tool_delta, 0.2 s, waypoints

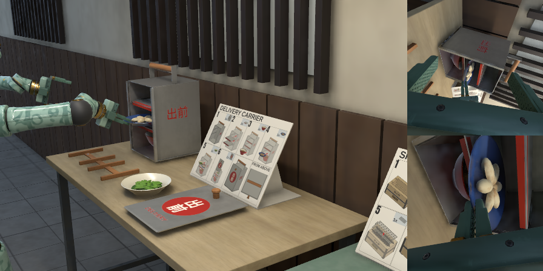R -339 509 2159, 74 47 48, 40 -88 25, 4. L -635 423 2347, 94 30 15, 30 -95 4, 110. Base. Camera 680, -1 26 97, 100 3 0

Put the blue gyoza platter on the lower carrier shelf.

R499530562499498500496 L500500500501500500500 B500500500
